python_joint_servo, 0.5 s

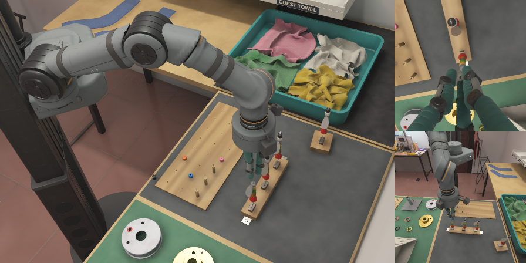R joints 97 -68 60 66 -16 63 62, 453 -391 989, 1 0 -100, 95 -33 0, 12. Torso joints 905. Base. Camera 185 -996 1908, 14 64 -75, 95 -31 -9
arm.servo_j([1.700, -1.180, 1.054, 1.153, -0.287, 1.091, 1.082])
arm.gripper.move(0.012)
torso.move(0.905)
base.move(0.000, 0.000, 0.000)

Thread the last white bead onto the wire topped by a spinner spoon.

arm.servo_j([1.694, -1.164, 1.067, 1.143, -0.292, 1.086, 1.078])
arm.gripper.move(0.007)
